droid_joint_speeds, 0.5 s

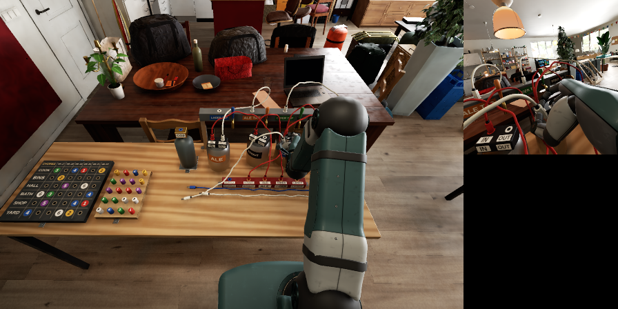R joints 10 49 116 -56 59, 687 -71 268, 74 39 -55, 58 -79 20, 2, tips 18 34 105, 22 58 108, 6 45 62. Torso joints 801. Base. Camera 18 172 949, 65 -1 -76, -1 -100 0

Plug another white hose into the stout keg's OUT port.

[-0.15, 0.37, -0.56, 0.06, 0.58, 1.00, 0.001, 0.019, -0.015, 0.006, -0.018, -0.018, 0.000, 0.000, 0.000, 0.000, 0.000, 0.000, 0.000]
